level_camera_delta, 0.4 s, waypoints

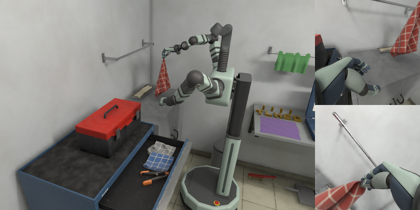R 58 420 1774, -46 87 17, -81 -50 30, 0, tips 10 34 106, 17 42 105, 3 42 106, -11 38 102. L 80 669 1411, 27 64 72, 94 -1 -35, 49, tips 12 -8 104, 18 -70 105, 3 -70 105, -10 -71 102. Base. Camera 1734, 1 44 90, 100 -2 0

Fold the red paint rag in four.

R500500499500497500500t505528488i500485494m501493496r500500500 L500500500500500500499t500499500i500501500m500500500 B500500500
